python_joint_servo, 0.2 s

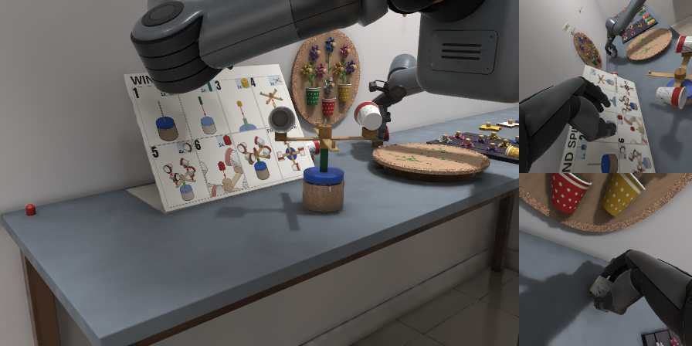R joints 38 58 -53 77 37 -49 60, 682 -403 46, -1 -1 -100, 94 -35 -1, 37, tips 17 20 124, 26 74 124, 6 74 125, -13 40 62. L joints 32 61 -10 115 90 -84 -19, 540 220 290, 1 0 -100, -44 90 0, 33, tips 17 -22 123, 26 -72 124, 6 -72 124, -13 -41 67. Torso joints 669. Base. Camera -357 727 360, 80 -54 -28, -56 -83 -1
right.servo_j([0.667, 1.009, -0.931, 1.335, 0.654, -0.861, 1.047])
right.gripper.move(0.037)
right.move_thumb(0.017, 0.020, 0.124)
right.move_index(0.026, 0.074, 0.124)
right.move_middle(0.006, 0.074, 0.125)
right.move_ring(-0.013, 0.040, 0.062)
left.servo_j([0.560, 1.067, -0.182, 2.007, 1.576, -1.468, -0.339])
left.gripper.move(0.033)
left.move_thumb(0.017, -0.022, 0.123)
left.move_index(0.026, -0.072, 0.124)
left.move_middle(0.006, -0.072, 0.124)
left.move_ring(-0.013, -0.041, 0.067)
torso.move(0.669)
base.move(0.000, 0.000, 0.000)

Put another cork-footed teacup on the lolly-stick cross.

right.gripper.move(0.021)
right.move_thumb(0.017, 0.025, 0.123)
right.move_index(0.026, 0.072, 0.124)
right.move_middle(0.006, 0.073, 0.124)
right.move_ring(-0.013, 0.041, 0.060)
left.move_index(0.026, -0.072, 0.125)
